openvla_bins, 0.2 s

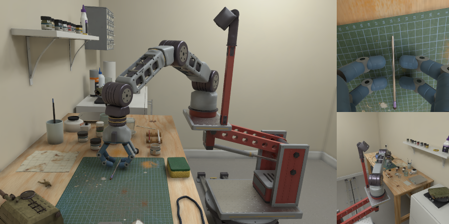R -178 185 905, -5 97 24, 100 6 -3, 18, tips 18 -17 131, 18 17 131, -18 17 130, -18 -17 130. Base. Camera 420, 5 -97 -25

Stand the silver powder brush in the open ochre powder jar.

128 132 129 128 128 128 36 128 128 128 128 128 128 128 128 128 128 128 128 128 128 128
